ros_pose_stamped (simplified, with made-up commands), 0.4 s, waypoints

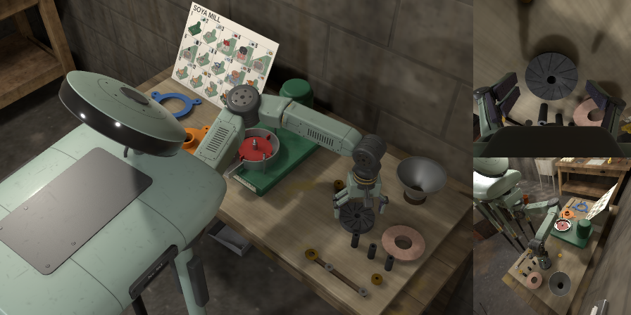R 623 -302 59, 0 0 -100, 60 -80 0, 114. Base. Camera -303 -647 1285, 53 45 -72, 61 -79 -5
pose: {position: {x: 0.6229, y: -0.3018, z: 0.0593}, orientation: {x: 0.948, y: 0.318, z: 0.000, w: 0.001}}
gripper: {position: 0.1138}
base: {forward: 0.0000, left: 0.0000, turn_left: 0.000}

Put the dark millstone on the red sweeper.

pose: {position: {x: 0.6222, y: -0.3014, z: 0.0368}, orientation: {x: 0.947, y: 0.322, z: 0.000, w: 0.000}}
gripper: {position: 0.0739}
base: {forward: -0.0002, left: 0.0003, turn_left: 0.000}
